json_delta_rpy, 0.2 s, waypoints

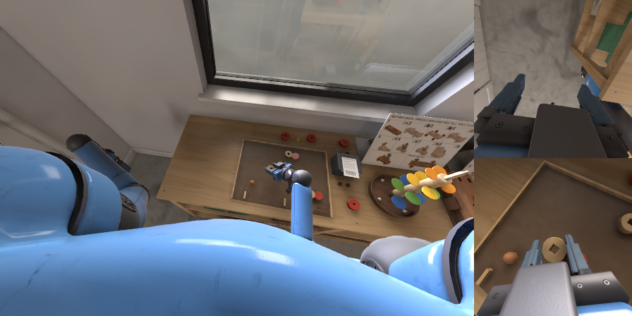R 473 -118 885, 51 43 -75, 64 -77 0, 42. L 341 659 917, 0 0 -100, 0 -100 0, 94. Base. Camera 95 10 1650, 47 7 -88, 15 -99 0

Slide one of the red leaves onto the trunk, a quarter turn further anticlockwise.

{"right": {"position": {"x": 1.2, "y": -44.1, "z": 39.4}, "rotation": {"roll": 0.0, "pitch": 0.0, "yaw": -7.5}, "grip": 0.34}, "left": {"position": {"x": 0.0, "y": -0.1, "z": 0.1}}, "base": {"forward": 0.0, "left": 0.1, "turn_left": 0.0}}
